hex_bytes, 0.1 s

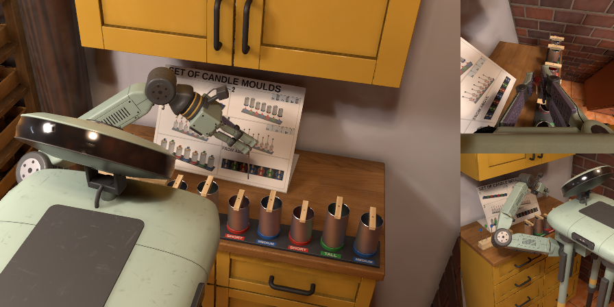R 60 759 1061, 81 59 -2, -2 -1 -100, 13. Camera 1017, 2 60 80, 100 -3 0

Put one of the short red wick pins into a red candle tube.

8A18798E77B980383EF2B
